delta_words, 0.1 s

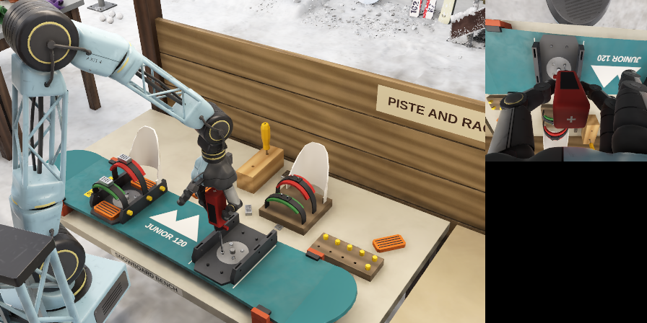R -129 1015 1210, -3 100 1, -79 -3 61, 34, tips 0 -28 174, 30 106 172, 0 30 178, -30 95 176. Base. Camera 1239, -4 58 81, 100 6 0

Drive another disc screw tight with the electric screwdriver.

R left 1 down 10 near 1 tipaway 0 close 15t500535485i500502499m500444470r500500500 B500500500
